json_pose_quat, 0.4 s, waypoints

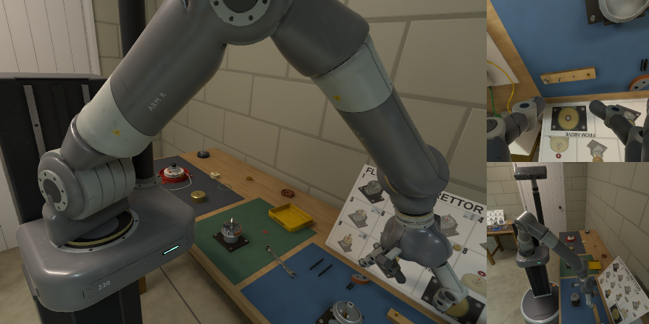R 547 442 1004, 27 25 -93, -90 40 -15, 60, tips 0 -43 176, 30 114 166, 0 40 178, -30 122 159. Base. Camera 525 -126 1418, -61 70 -37, 73 68 8
{"arm": {"position": [0.547, 0.442, 1.004], "rotation": [0.184, -0.546, 0.817, 0.029], "gripper": 0.060, "thumb": [0.000, -0.043, 0.176], "index": [0.030, 0.114, 0.166], "middle": [0.000, 0.040, 0.178], "ring": [-0.030, 0.122, 0.159]}, "base": [0.000, 0.000, 0.000]}

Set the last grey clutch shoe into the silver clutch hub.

{"arm": {"position": [0.482, 0.496, 1.003], "rotation": [0.120, -0.713, 0.691, 0.004], "index": [0.030, 0.120, 0.161], "ring": [-0.030, 0.125, 0.156]}}
